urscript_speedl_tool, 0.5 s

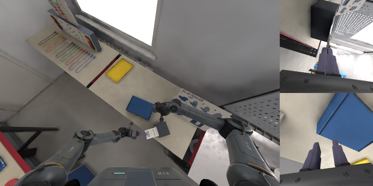R 137 822 188, -13 94 31, -94 -2 -33, 30. L 49 921 -45, 98 15 -9, 15 -99 5, 0. Base. Head 0 69. Camera 1005, 0 93 36, 100 0 0

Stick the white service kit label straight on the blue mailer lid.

speedl(in_tool([0.000, 0.000, 0.000, 0.00, 0.00, 0.00]), a=5) # right
rq_move(174) # right
speedl(in_tool([0.042, 0.083, -0.072, 0.02, 0.25, -0.06]), a=5) # left
rq_move(254) # left
set_base([0.000, 0.000, 0.000])
set_head([0.00, 0.00])
